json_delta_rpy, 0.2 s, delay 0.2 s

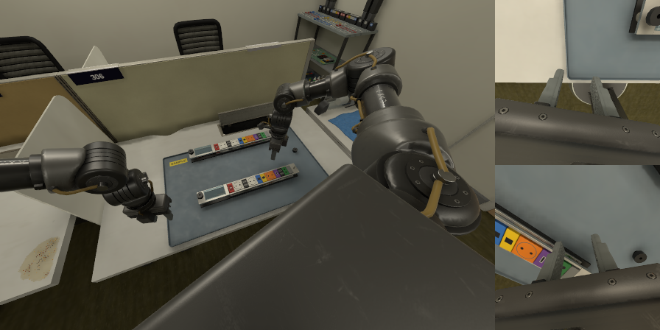R 457 -459 85, 0 1 -100, 57 -82 -1, 42. L 440 74 134, 0 0 -100, -48 -88 0, 42. Base. Head -36 53. Camera 110 -45 688, 49 -36 -80, -59 -81 0

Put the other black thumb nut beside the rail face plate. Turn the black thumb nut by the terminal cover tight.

{"right": {"position": {"x": -2.6, "y": -45.4, "z": -1.9}, "rotation": {"roll": 0.2, "pitch": 0.2, "yaw": 3.9}}, "left": {"position": {"x": 12.8, "y": -42.0, "z": -11.2}, "rotation": {"roll": -0.1, "pitch": 0.0, "yaw": -4.9}}}
